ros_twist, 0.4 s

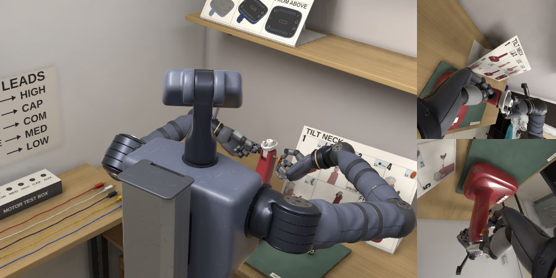R 576 36 245, 23 97 2, -48 14 -87, 6, tips 18 32 107, 18 61 108, 6 45 65, -10 41 58, -22 41 53. L 596 125 246, -19 -98 0, -69 13 71, 0, tips 15 -56 120, 23 -50 124, 5 -40 119, -10 -43 56, -22 -42 51. Base. Camera -828 -550 1110, 75 46 -47, 54 -84 5

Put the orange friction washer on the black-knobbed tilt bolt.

right_twist: {linear: {x: 0.004, y: 0.019, z: 0.003}, angular: {x: 0.06, y: -0.01, z: -0.18}}
right_gripper: {position: 0.000}
right_thumb: {thumb_x: 0.000, thumb_y: 0.000, thumb_z: 0.000}
right_index: {index_x: 0.000, index_y: 0.000, index_z: 0.000}
right_middle: {middle_x: 0.000, middle_y: 0.000, middle_z: 0.000}
right_ring: {ring_x: 0.000, ring_y: 0.000, ring_z: 0.000}
right_little: {little_x: 0.000, little_y: 0.000, little_z: 0.000}
left_twist: {linear: {x: 0.000, y: 0.000, z: 0.000}, angular: {x: 0.00, y: 0.00, z: 0.00}}
left_gripper: {position: 0.000}
left_thumb: {thumb_x: 0.000, thumb_y: 0.000, thumb_z: 0.000}
left_index: {index_x: 0.000, index_y: 0.000, index_z: 0.000}
left_middle: {middle_x: 0.000, middle_y: 0.000, middle_z: 0.000}
left_ring: {ring_x: 0.000, ring_y: 0.000, ring_z: 0.000}
left_little: {little_x: 0.000, little_y: 0.000, little_z: 0.000}
cmd_vel: {linear: {x: 0.000, y: 0.000}, angular: {z: 0.000}}
